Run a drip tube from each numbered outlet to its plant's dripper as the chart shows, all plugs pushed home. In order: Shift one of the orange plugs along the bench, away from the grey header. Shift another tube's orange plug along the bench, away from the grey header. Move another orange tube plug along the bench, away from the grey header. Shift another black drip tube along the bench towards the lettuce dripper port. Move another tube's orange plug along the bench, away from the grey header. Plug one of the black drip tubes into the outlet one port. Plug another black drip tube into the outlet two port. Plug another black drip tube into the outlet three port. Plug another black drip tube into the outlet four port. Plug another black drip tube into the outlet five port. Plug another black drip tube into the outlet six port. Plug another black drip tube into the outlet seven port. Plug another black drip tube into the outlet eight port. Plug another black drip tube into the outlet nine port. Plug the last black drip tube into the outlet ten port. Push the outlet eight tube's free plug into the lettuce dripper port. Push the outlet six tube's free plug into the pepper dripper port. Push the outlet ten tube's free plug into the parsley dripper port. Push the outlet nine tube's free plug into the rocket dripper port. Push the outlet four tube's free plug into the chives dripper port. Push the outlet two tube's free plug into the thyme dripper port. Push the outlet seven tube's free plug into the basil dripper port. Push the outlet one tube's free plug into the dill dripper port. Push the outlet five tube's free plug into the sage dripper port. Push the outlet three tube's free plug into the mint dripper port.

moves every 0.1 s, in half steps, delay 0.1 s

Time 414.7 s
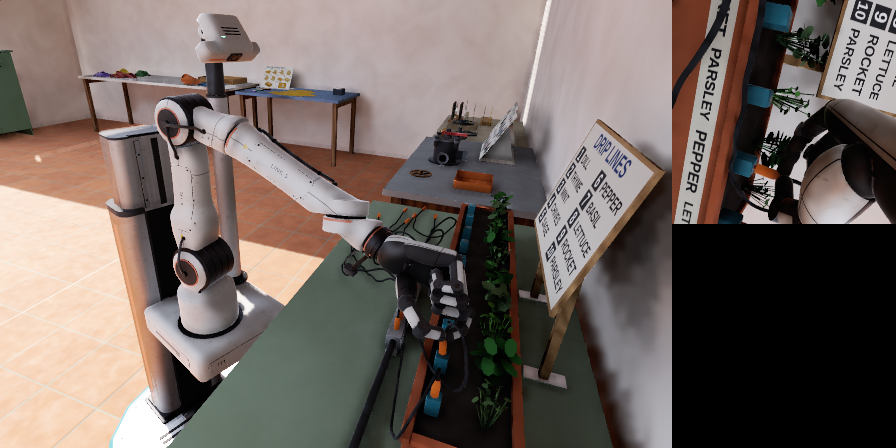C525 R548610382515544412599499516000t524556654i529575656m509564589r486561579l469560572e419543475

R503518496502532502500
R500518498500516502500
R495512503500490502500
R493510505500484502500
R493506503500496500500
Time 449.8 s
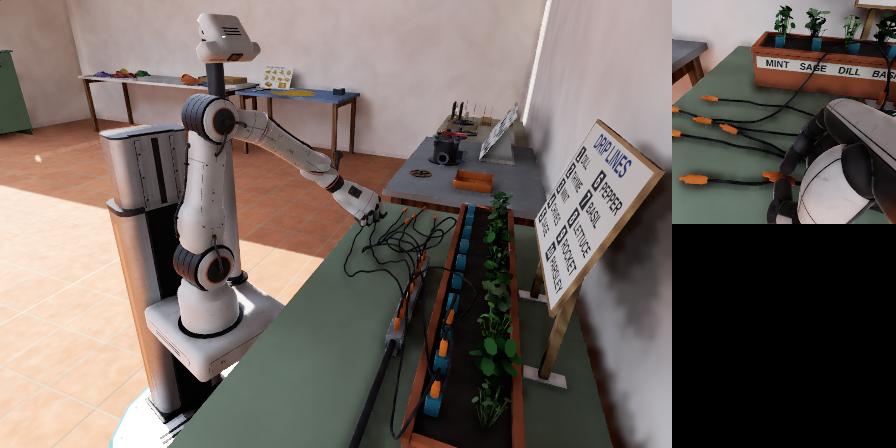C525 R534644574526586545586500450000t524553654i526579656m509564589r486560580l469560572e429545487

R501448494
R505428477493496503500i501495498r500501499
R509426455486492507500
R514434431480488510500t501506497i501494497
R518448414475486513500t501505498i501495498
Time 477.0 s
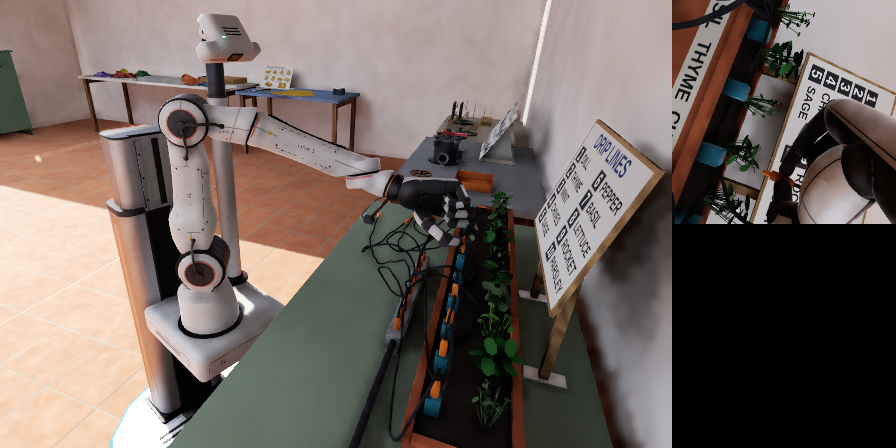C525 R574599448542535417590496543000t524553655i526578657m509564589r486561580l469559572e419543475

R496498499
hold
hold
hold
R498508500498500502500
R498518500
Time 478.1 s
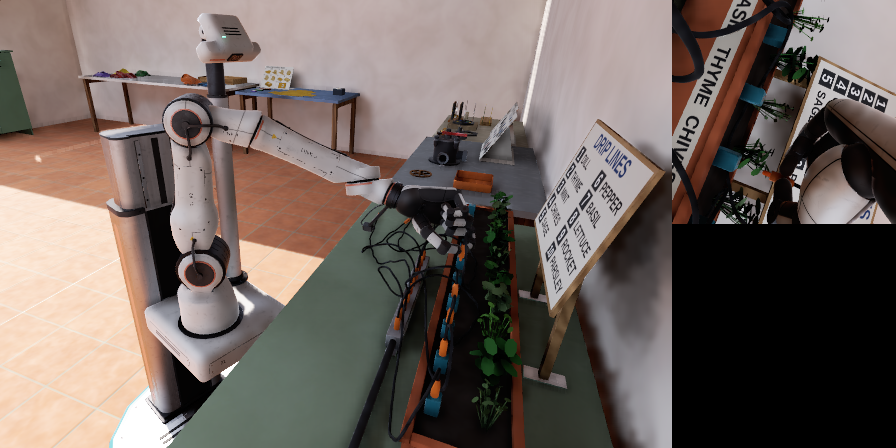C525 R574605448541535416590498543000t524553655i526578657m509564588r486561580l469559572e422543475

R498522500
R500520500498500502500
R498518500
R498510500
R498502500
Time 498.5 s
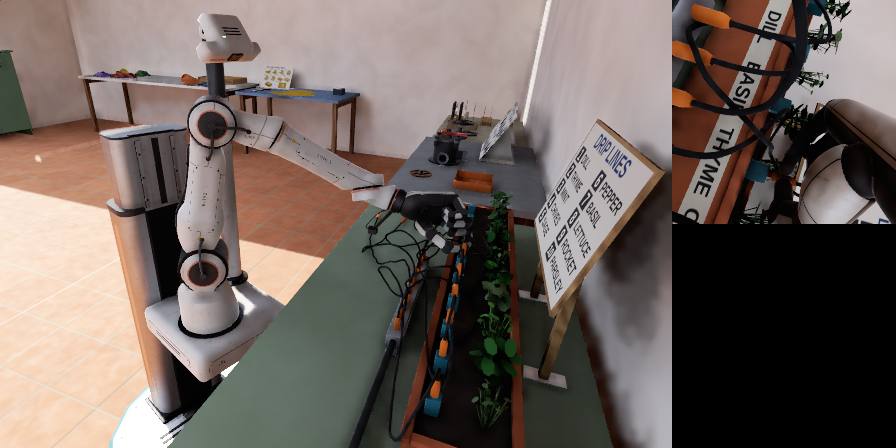C525 R582615469554536424582496557000t523554655i526580657m509564589r486561579l469559572e430544477

R493514496502476500500
R496514497502496502500
R499514496500518502500
R502516498500530502500
R502516500500528502500t506514493m500500499
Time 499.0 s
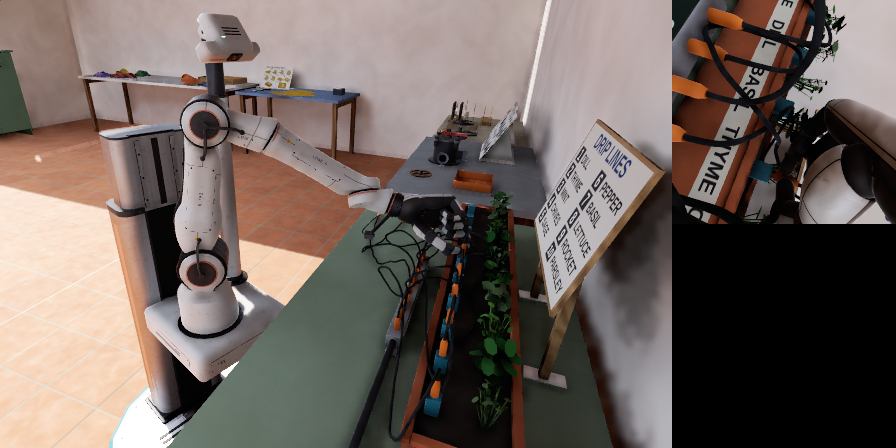C525 R582617469553537423583495555000t522555654i526580657m509564589r486561579l469559572e432544478

R498516500500506502500
R495512497500486500500
R495502497t504515493i502485492
R498498500500500500500
hold
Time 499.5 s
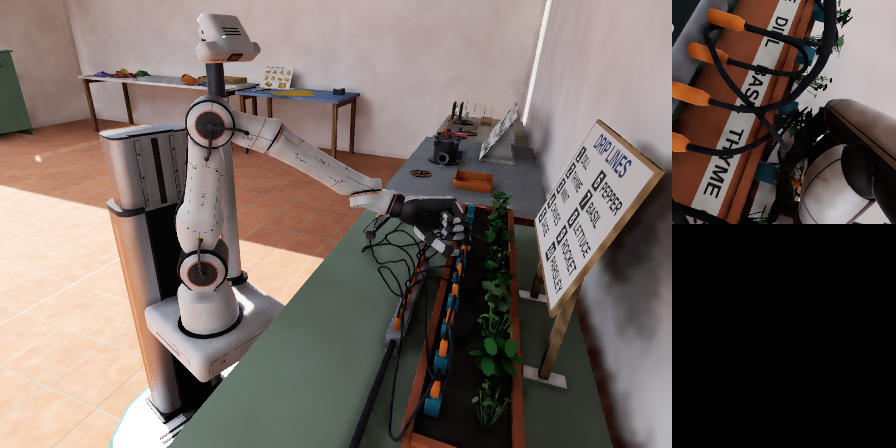C525 R582618469553537424583495556000t522555654i526580657m509564589r486561579l469559572e432544478

Rt504513494i503486493
Rt504514493i503485492
hold
Rt504513493i503486492
Rt503509495i502491494m500499504r500499502l501499502
Rt502500498i500499497m500499508r500498505l501499505
Rt501494500i499505499m500499515r500495510l502496509
Rt502493500i499506500m500499513r500497511l501497509
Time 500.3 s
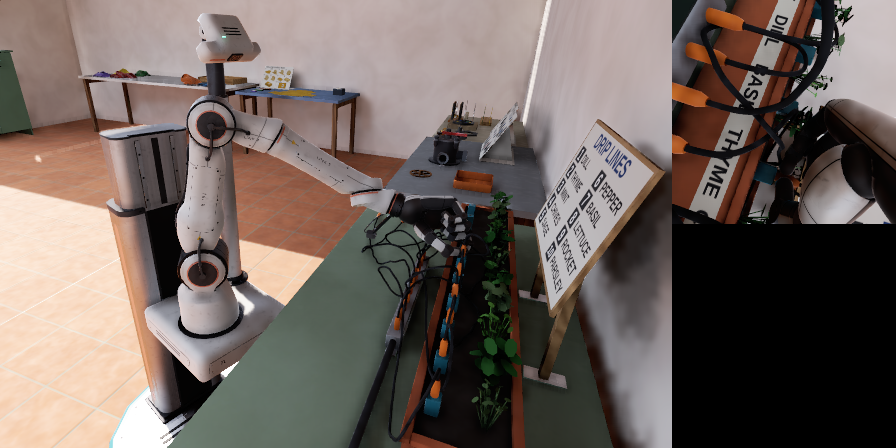C525 R582618469552537423584496555000t523554654i526581656m509562594r486559583l469558576e432544478

Rt501493501i499506501
Rt500497500i499502500r500501504
Rr500500502l500500502
R496496501t500501500i500499500
R487492516r500500501
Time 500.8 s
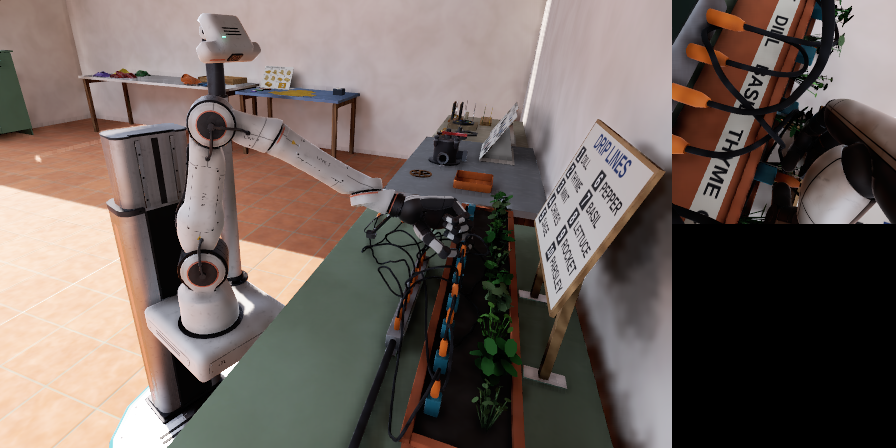C525 R582618469552537423584496555006t524547654i525586656m509561605r486557593l470555584e432544478

R477484530
R475466534
R479450530500502502500
R481430533503504505500
R481422543511506506500
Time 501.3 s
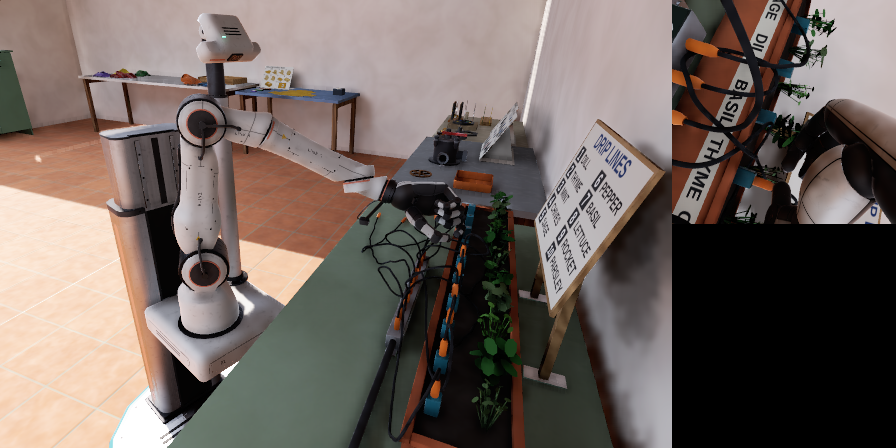C525 R577609477552537423584496554004t525548654i525586657m509561605r486557594l469555585e426544477

R479444563522510513500
R479480583533516519500
R478504596538518522500
R476512595539518520500
R474512595541518519500
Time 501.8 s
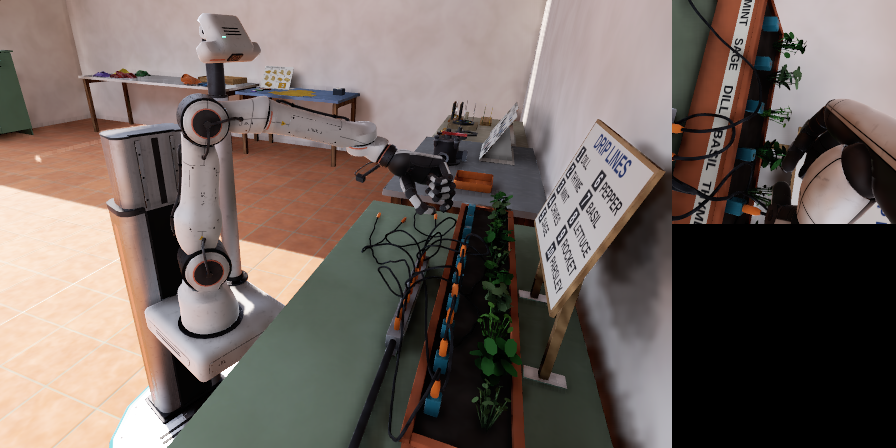C525 R570602498536563431590496543004t525548654i525586657m509561605r486557594l469555585e427544479

R475514593541518519500
R477516591541518517500
R477520591542520515500
R477524589540518512500
R475530589543518511500
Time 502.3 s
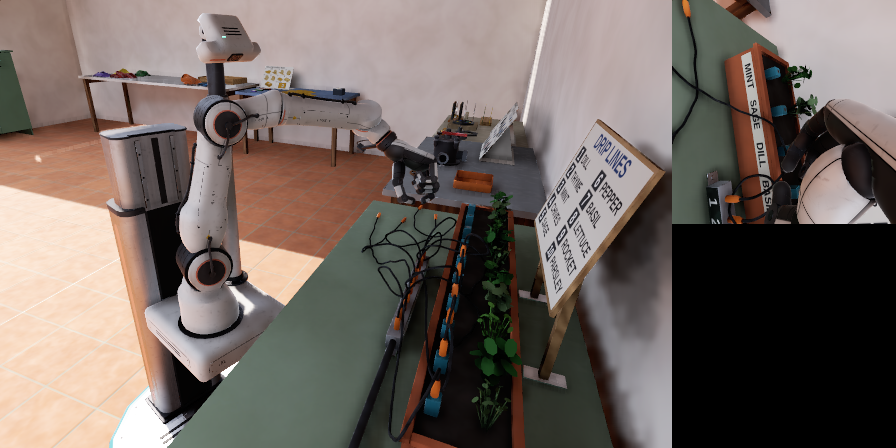C525 R562609525514588455597498526004t525548654i525586657m509561605r486557594l469555585e435545485

R476532585543518509500
R476534585541518509500
R476540585542518507500
R477544583542518505500
R477546583542518503500
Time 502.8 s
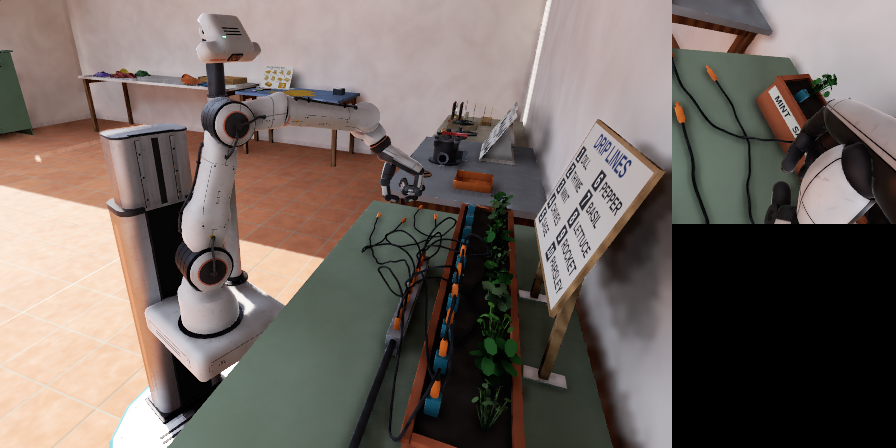C525 R555619551502599490600499509004t525548654i525586657m509561605r486557594l469555585e438546488

R477550583542516503500
R477552583543516501500
R475552581541518498500
R475554583541518498500
R477554579540518496500
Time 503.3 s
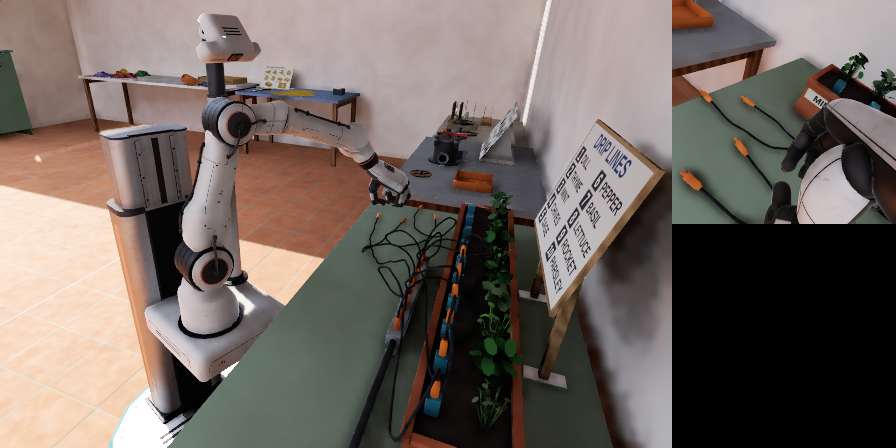C525 R549632576502596527600500493004t525548654i525586657m509561605r486557594l469555585e438547491

R479552569536516495500
R481548563531512496500
R487546542521508496500
R496546522511504498500
R498532508
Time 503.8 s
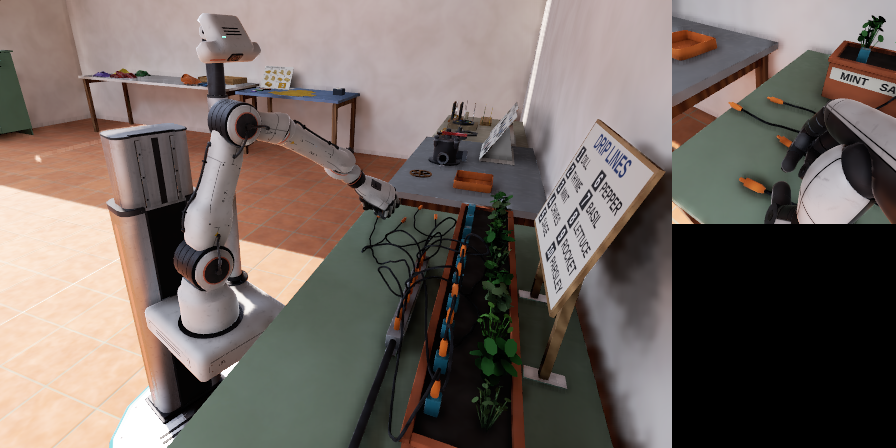C525 R545645594509586550598500482004t525548654i525586657m509561605r486557594l469555585e440548496

hold
R498500498
hold
hold
R502502509500504500500
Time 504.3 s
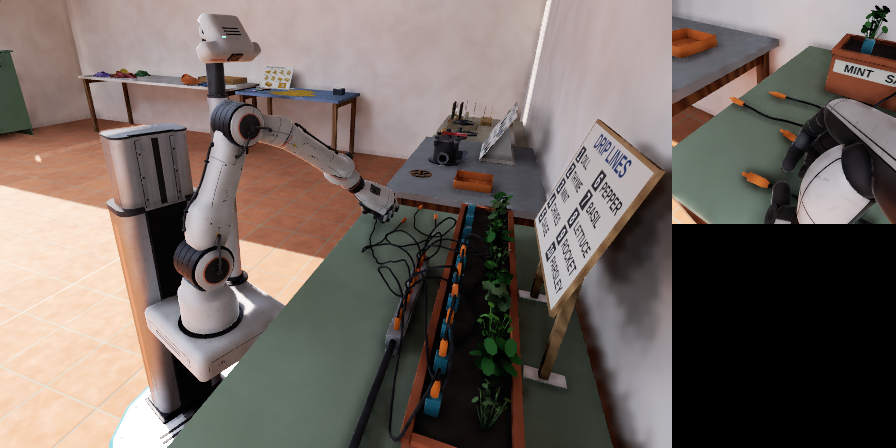C525 R545648595509586550598500482004t525548654i525586657m509561605r486557594l469555585e441549498

R504508521500510500500
R506512532500514500500
R505512534500514498500
R503512525500512498500
R501514515500508498500
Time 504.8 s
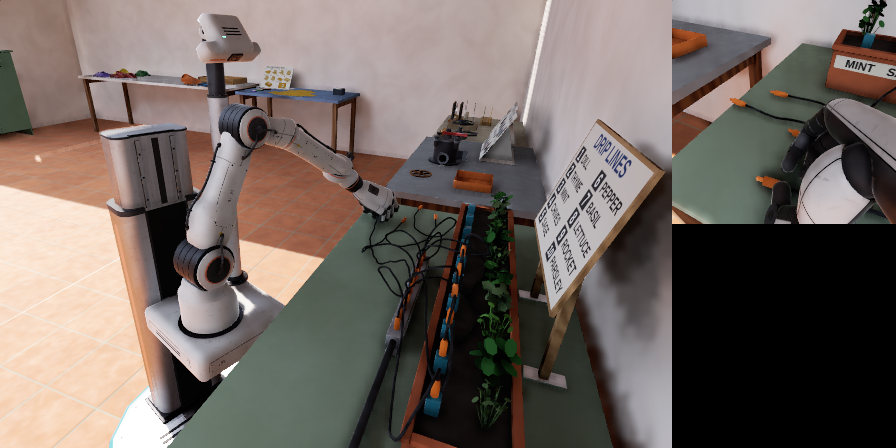C525 R546651602514586549596500472004t525548654i525586657m509561605r486557594l469555585e444552504

R501514506
R500516502
R498510500
hold
R498500498
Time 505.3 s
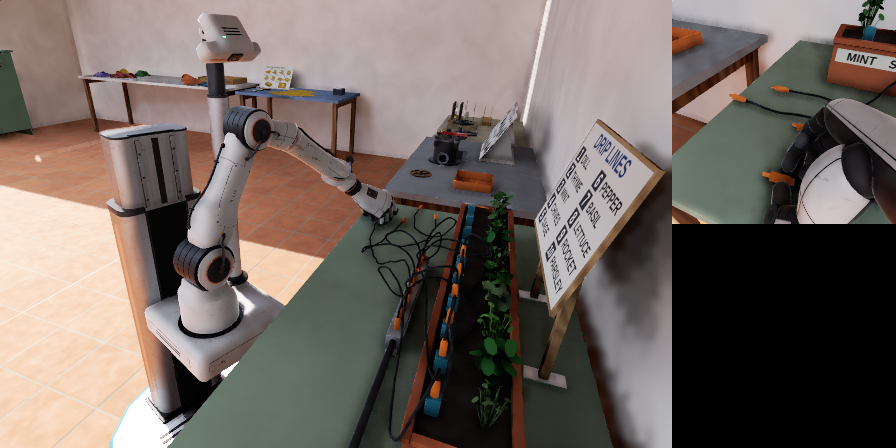C525 R546655603516586549595500470004t525548654i525586657m509561605r486557594l469555585e446554507

hold
Ri500499500
Rt500504500i501495500
hold
Ri500495500
Rt499503500i500495500
Rt499498500i500499500
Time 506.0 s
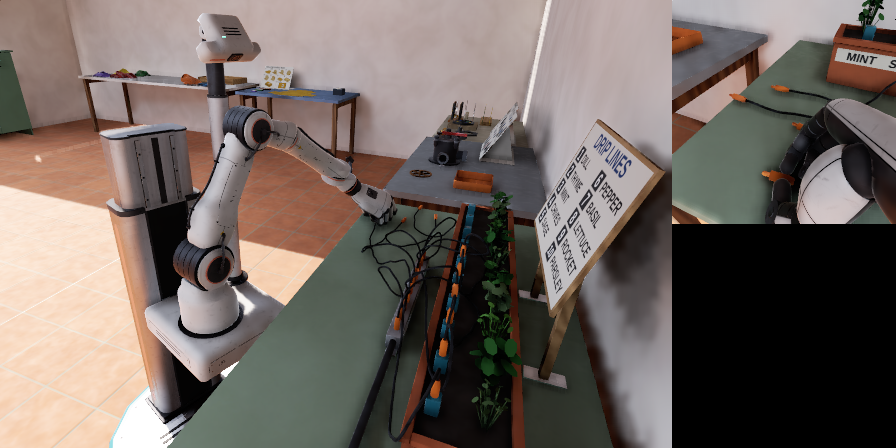C525 R546655603516586549595500470000t525551654i526581657m509561605r486557594l469555585e446554507

Rt500503498i501496497m500500498r500500498l501501498
Rt501507496i502493495m500500495r500500496l501501496
Rt501510496i502491495r500500496
R500492498t501507497i501494497m500500495r500500496l501501496
R500484498t500504499i500496499m500500495r500500496l501501496
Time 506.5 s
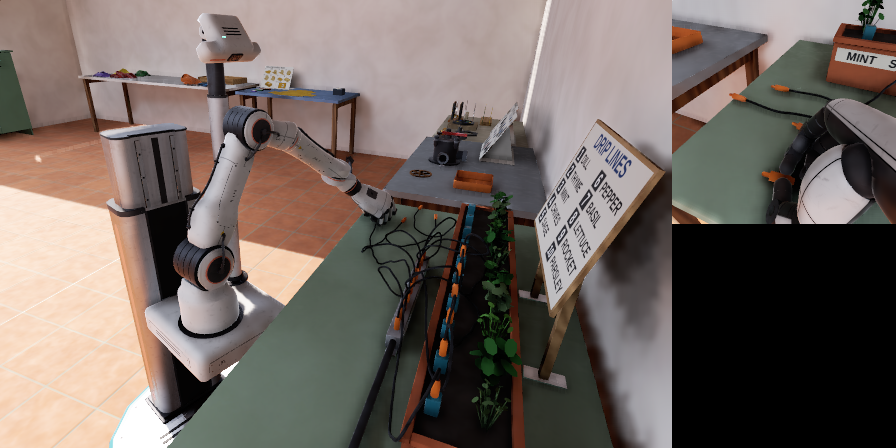C525 R546655603516586549595500470000t525552653i527579655m509561601r486557590l470556581e446554507

R500474498t500503499i500497499r500501496
R500470500m500500496r500501496l500501497
R500466500t500504499i500496499m500500496r500501496l500501497
R498466498m500500496r500501496l500501497
R498468498t501505498m500500496r500501496l500501497
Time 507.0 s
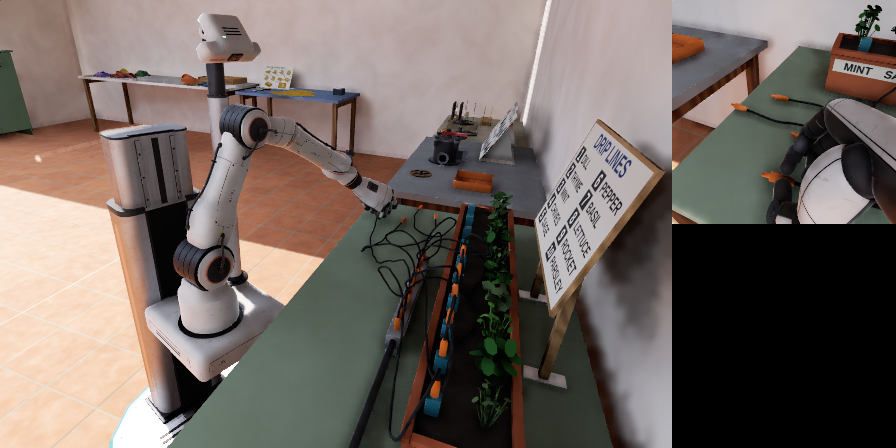C525 R547648603516586549595500470000t525552654i526579656m509562594r486558584l470558576e444553505

R500474500
R500486500i501495498m500502498r499502498l500501498
hold
hold
R498476498m500501499r500502499
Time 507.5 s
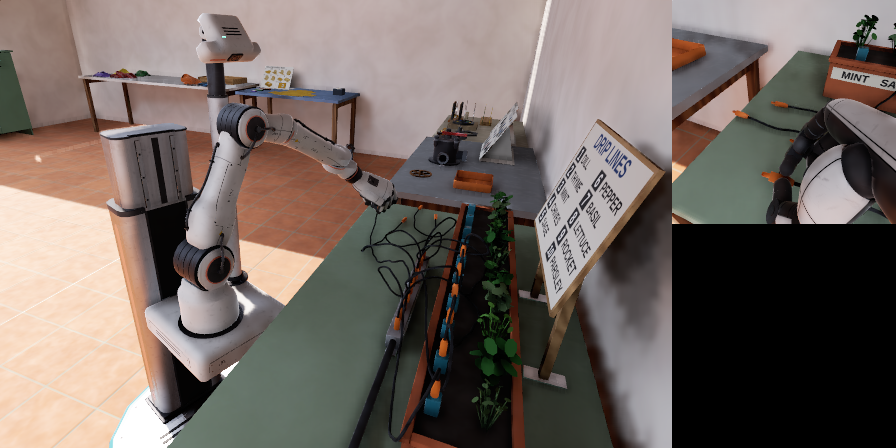C525 R546643603516586549595500470000t525552654i526578657m509563590r486560580l469559572e443552504

R501450494500500502500
R506428481493496503500t501506497
R516422462485492505500
R525432440474486507500t501507497i501494497
R532444423468480508500t501508496i501493496
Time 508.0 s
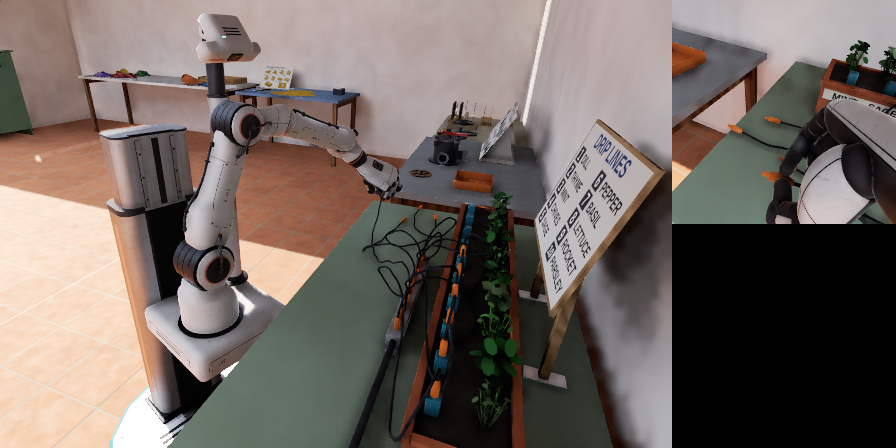C525 R549628597512590543597500474000t525552654i526578657m509564589r486561579l469559572e441550500

R536450416464480507500t501509496i502492496
R534450415462480506500t501511495i502491495
R534452415462480504500t501512495i502490495
R534454415463480502500
R534456415461480500500
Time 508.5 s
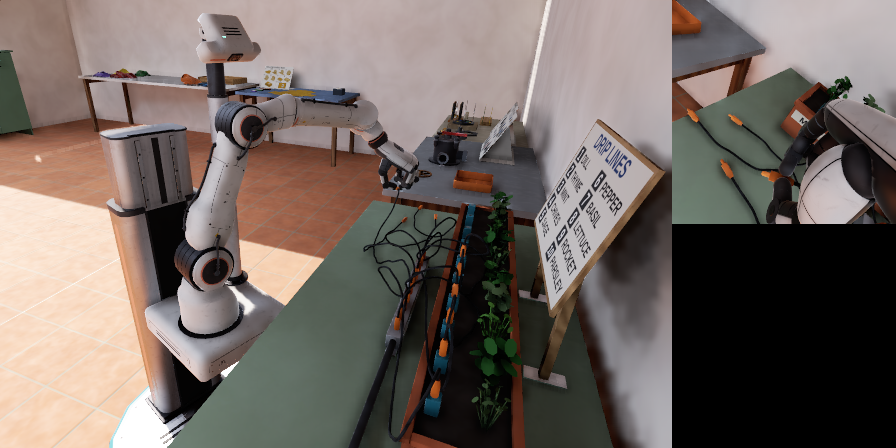C525 R557616574502599512600499493000t525553655i526579657m509564589r486561579l469559572e444549496

R534458413459480500500i502489494
R534462413460482498500
R534466415460482496500
R535468411460480494500
R535472411460480494500
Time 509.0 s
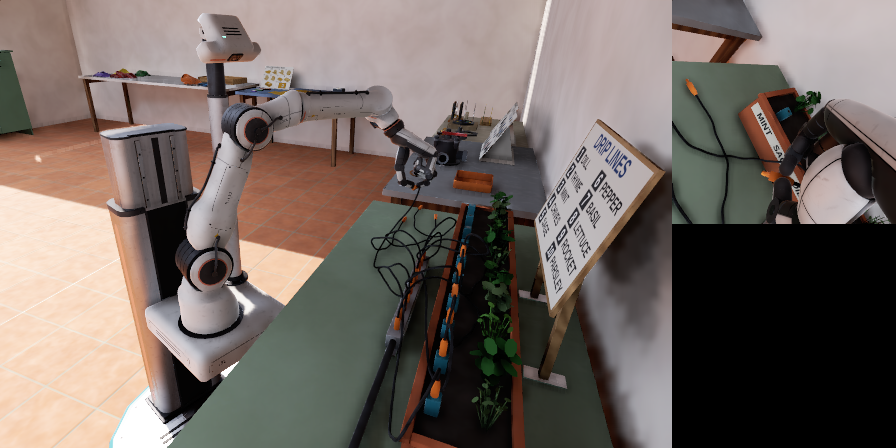C525 R567605549505597476599498512000t525553655i526579657m509564589r486561579l469559572e447550495

R535474409459480491500
R535478409459480490500
R534482407460478488500
R534488407460478486500
R534490407461478482500
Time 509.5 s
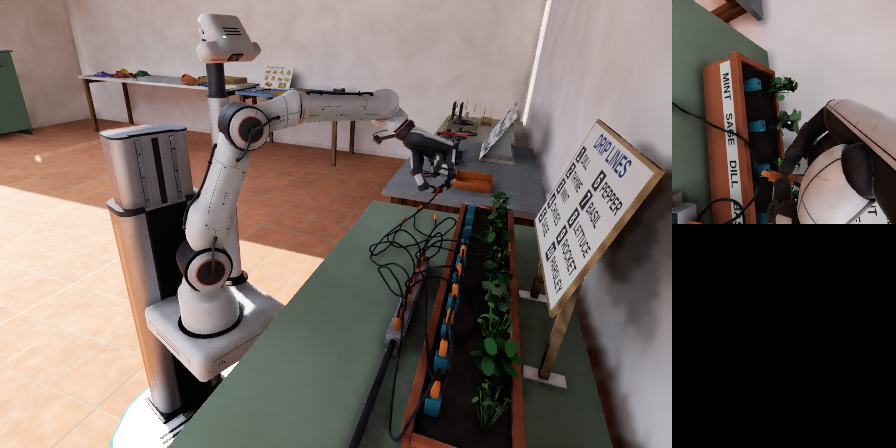C525 R579598519523578442594498535000t525553655i526579657m509564589r486561579l469559572e445548490

R531492410463480482500
R532492406463480480500
R533496409464480478500
R526514422469482481500
R518534441477484485500
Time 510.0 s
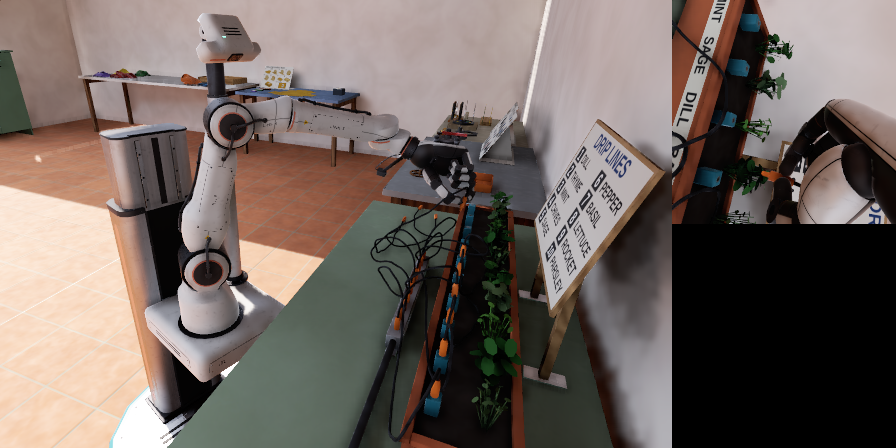C525 R589596495546551427586496552000t525553655i526579657m509564589r486561580l469559572e438546483

R509544467488490491500
R502542490
R498526500
Rt501510495i501490495
Rt502511494i502489494
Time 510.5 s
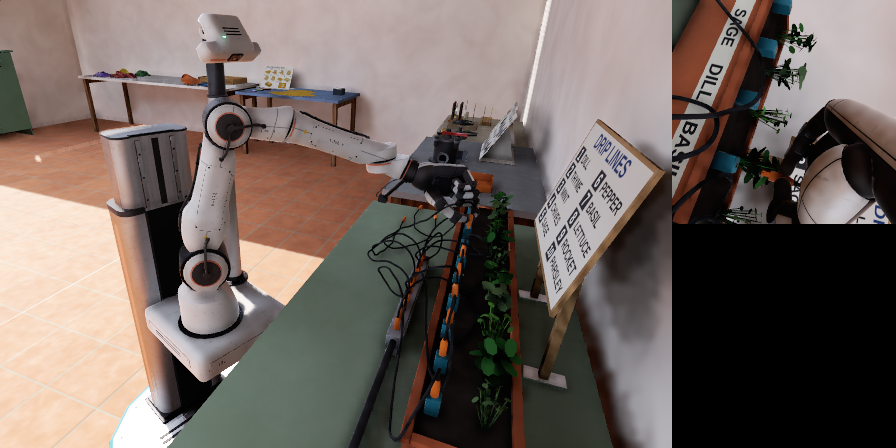C525 R591604491551545427583496555000t525553655i526579657m509564589r486561580l469559572e439546482

R498498500t501508496i501492496
Rt501505497i501495497
hold
hold
hold
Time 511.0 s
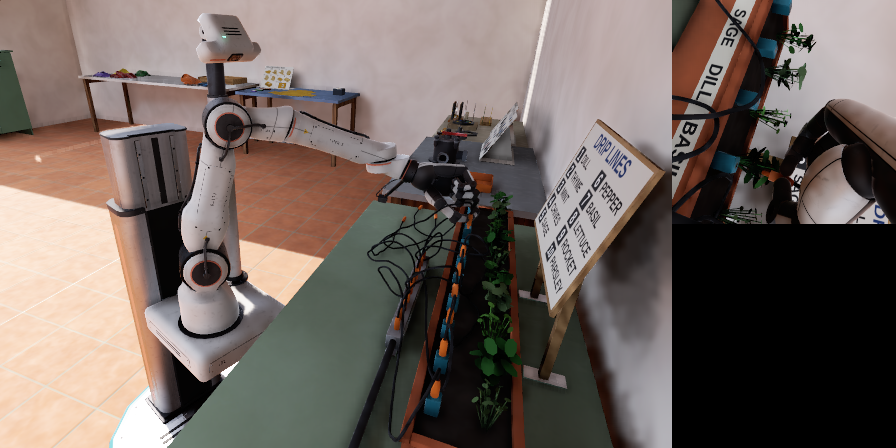C525 R591604491551545427583496555000t525553655i526579657m509564589r486561579l469559572e439546482

hold
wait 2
R498508500498500500500
R498518500
R498524500496500499500
R498522500
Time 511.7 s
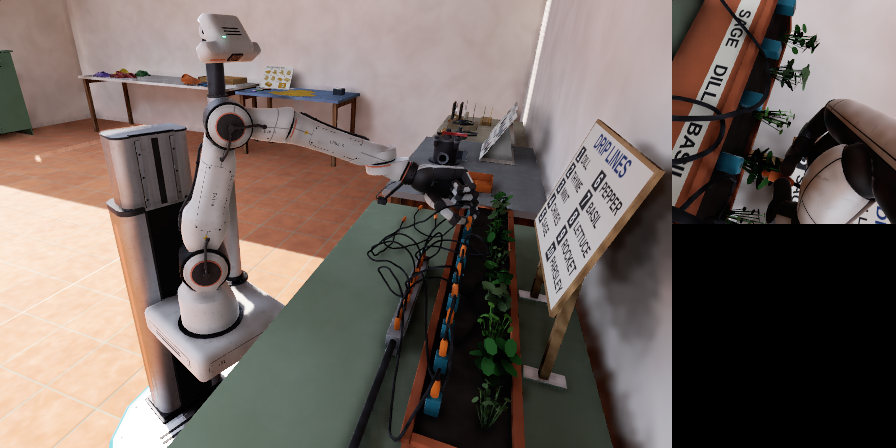C525 R591607491551544426583497555000t525553654i526578657m509564589r486561580l469559572e439546482

R498524500496500499500
R498520500
R498510500
R498502500
hold
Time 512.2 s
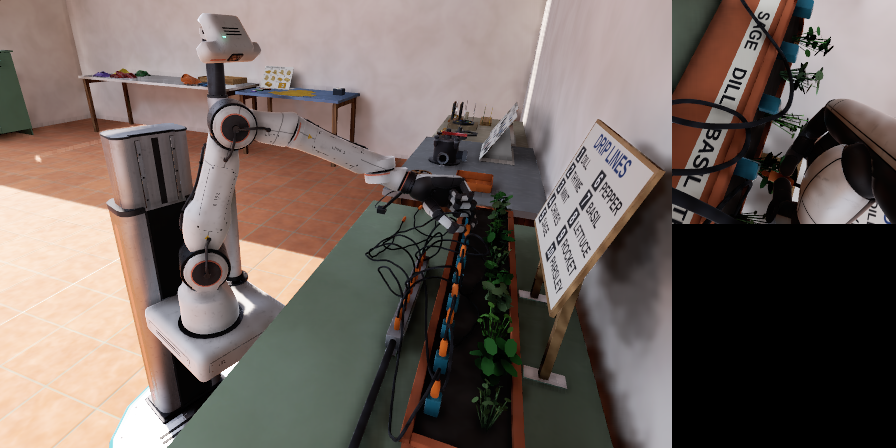C525 R591612491551542425583497555000t525553654i526579657m509564589r486561580l469559572e441547483

hold
R498500500498500500500
R496502499496500501500
R496504499
R498506498
R498506498
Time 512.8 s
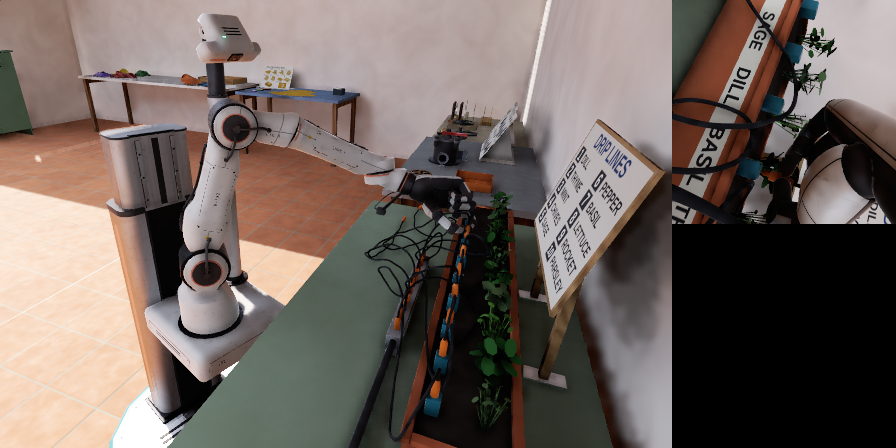C525 R591613491551541424583499555000t525553654i526579657m509564589r486561579l469559572e442547484

R498506500
hold
Rt500506498i501494497
Rt500507497i501493496
R498500498t501508497i502492496
